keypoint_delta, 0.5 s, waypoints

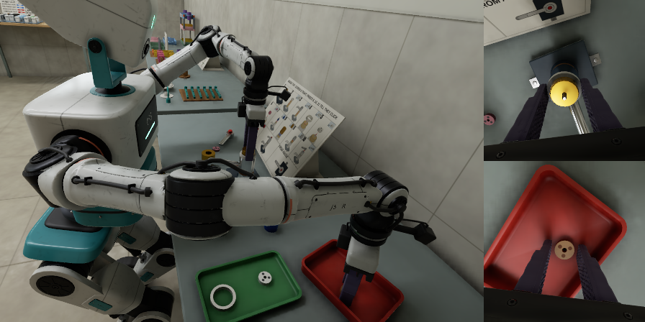R 277 512 328, 8 100 -4, -46 0 -89, 39. L 59 415 715, 0 100 0, 10 0 -100, 50. Base. Camera 530, 5 53 85, 100 -9 0

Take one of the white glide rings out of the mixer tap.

R500474500500499499500500500 L500459501499500509501500489 B500500500
